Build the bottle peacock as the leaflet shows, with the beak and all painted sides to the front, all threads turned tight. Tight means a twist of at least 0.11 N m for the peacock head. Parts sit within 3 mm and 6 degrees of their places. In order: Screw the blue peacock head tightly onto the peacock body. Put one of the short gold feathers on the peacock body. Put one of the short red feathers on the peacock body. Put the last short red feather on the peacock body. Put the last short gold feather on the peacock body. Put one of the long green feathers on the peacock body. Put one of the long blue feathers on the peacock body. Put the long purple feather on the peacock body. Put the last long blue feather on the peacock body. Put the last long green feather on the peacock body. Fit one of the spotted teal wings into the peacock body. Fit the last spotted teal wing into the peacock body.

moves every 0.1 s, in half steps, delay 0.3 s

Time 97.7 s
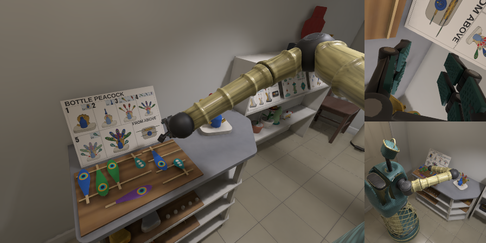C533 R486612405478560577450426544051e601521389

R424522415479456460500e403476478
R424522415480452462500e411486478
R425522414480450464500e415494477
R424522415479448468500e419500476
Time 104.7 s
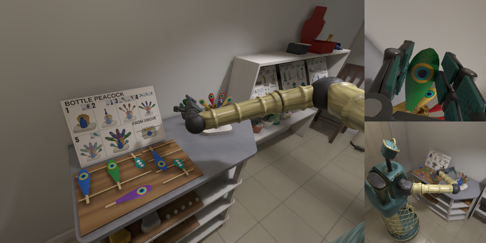C533 R508599446488509599554417514043e629554385

R494502547
R491502552
R492500548
R494498539
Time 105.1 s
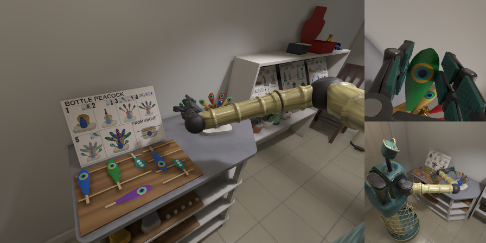C533 R508599448489509599554417514043e628554386

R495496528
R501494518e502502499
R505492511
R507492504
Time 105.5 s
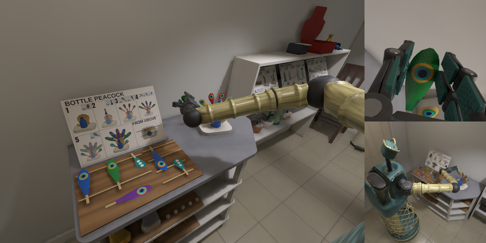C533 R507600459489509599554417514043e626553386

R506494500
hold
R500500500502500501500
hold
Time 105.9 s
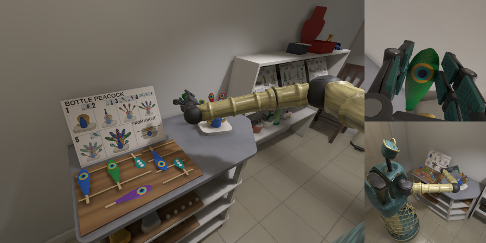C533 R508598462488509599554417514043e627553386

R499500498500500500500
R499498498
hold
R502500499
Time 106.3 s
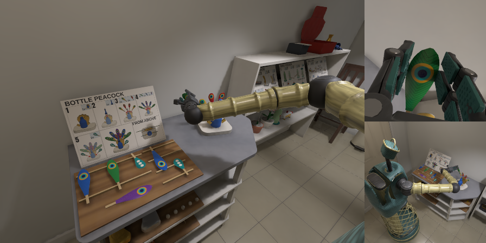C533 R508598463488508599555417513043e627553386

R506502500
R508504500
R508504500
R509506502
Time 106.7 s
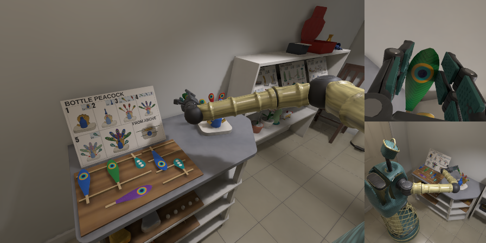C533 R508598462488509599555417514043e627553386

R509506502
R509504502
R509504502
R506506500
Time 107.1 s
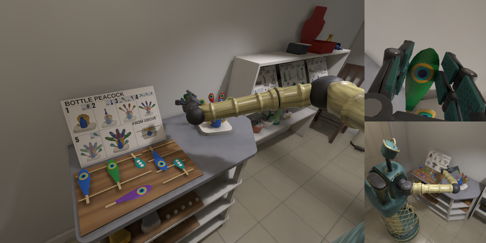C533 R510599463488509599555417514043e629553386

R506506500
R509504502
R509504502
R509506502
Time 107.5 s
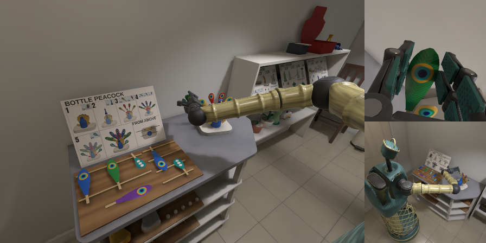C533 R512601463488509599555417514043e630554385

R509506502
R506504500
R504502499
R506504500
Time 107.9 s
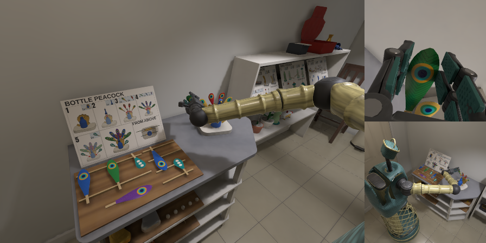C533 R514602464488509599555417514043e632554385

R507504502
R500500500
hold
hold
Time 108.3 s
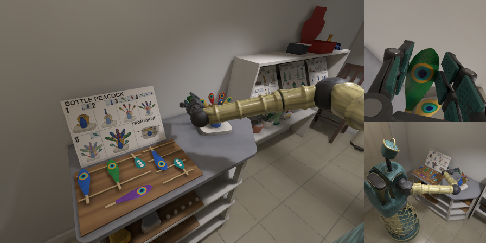C533 R515602464488508599555417514043e632554385

hold
hold
hold
R500500500500500500510
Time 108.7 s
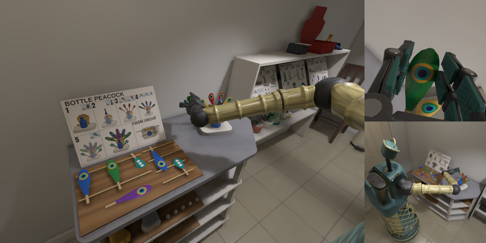C533 R515603464488508599554417514043e632554385

R500500500500500500508
hold
hold
R495496491496500501500
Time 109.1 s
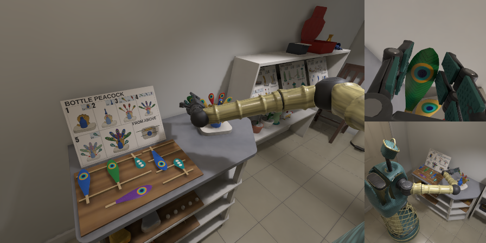C533 R515603464488508599555417514050e632554385

R484494469491500505500
R465496447482500509500
R435506428471498514500
R414514417465496516500
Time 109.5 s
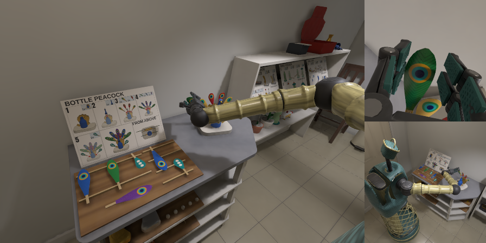C533 R514602462488511599555418516051e632554385

R406520417462496514500e445512511
R404522418460496513500e440516510
R404522420459496511500e434514509
R405522422461496508500
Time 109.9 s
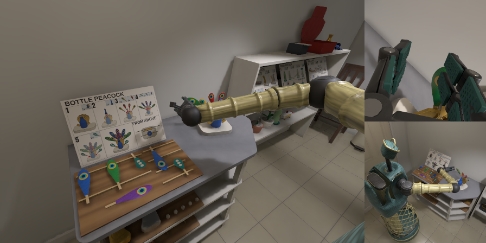C533 R499604446484531594563430534051e626554386

R405522422460496506500
R402522420460496504500
R402522420461498502500e415518500
R404522420461500500500
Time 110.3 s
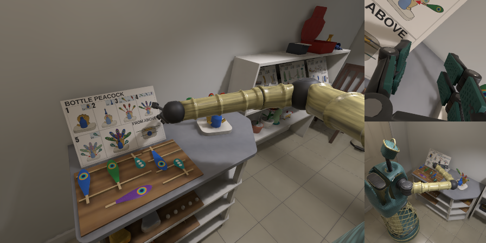C533 R478610429478556580566448554051e612557388

R405524422462502498500
R405524422464504495500e395520487
R404524420463506493500e389524480
R407524421463508491500e388522474
